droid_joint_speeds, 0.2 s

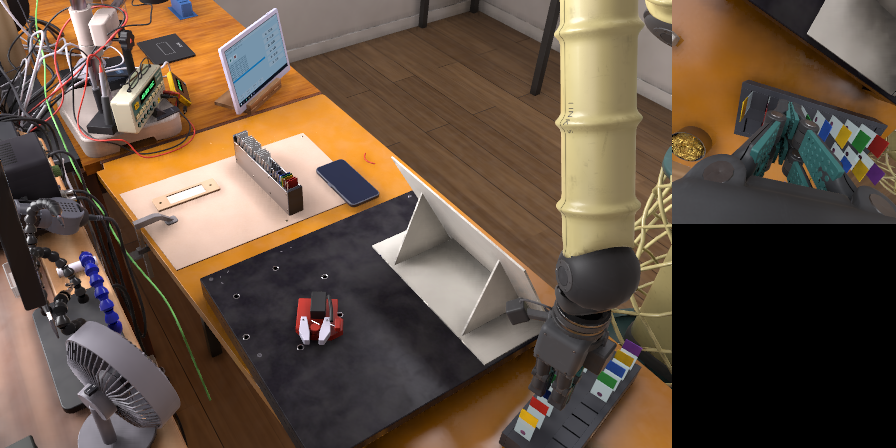R joints 131 1 28 114 -48 -29 145, 631 -3 86, 0 0 -100, -99 -12 0, 0. Torso joints 606. Base. Camera 1157 195 824, -46 -59 -67, -78 62 -1

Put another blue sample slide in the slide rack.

[0.06, 0.04, 0.03, 0.01, 0.05, -0.06, -0.04, 1.00, 0.000, 0.000, 0.000, 0.00]
